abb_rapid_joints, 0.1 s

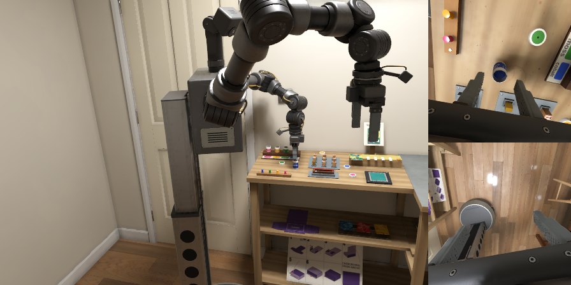R joints -20 137 25 104 -74 41 129, 440 -456 1334, 0 0 -100, 0 -100 0, 110. L joints 78 60 -106 107 -66 -14 -61, 418 416 930, 0 0 -100, 27 96 0, 52. Torso joints 883. Base. Camera 116 -1307 1611, -7 94 -32, 100 5 -8
T_ROB_R: MoveAbsJ [-19.8,137.2,25.2,104.5,-74.2,41.2,129.4], vmax, fine, tool0;
T_ROB_R: g_MoveTo 110.0;
T_ROB_L: MoveAbsJ [77.6,60.3,-106.2,107.4,-65.6,-13.6,-60.9], vmax, fine, tool0;
T_ROB_L: g_MoveTo 52.3;
Set_torso [882.6];
Set_base [0.0,0.0,0.0];

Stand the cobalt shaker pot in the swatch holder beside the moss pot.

T_ROB_R: MoveAbsJ [-19.8,137.2,25.3,104.5,-74.2,41.3,129.5], vmax, fine, tool0;
T_ROB_L: MoveAbsJ [76.1,59.9,-106.4,106.2,-64.2,-14.2,-62.0], vmax, fine, tool0;
Set_base [-0.1,0.0,0.0];
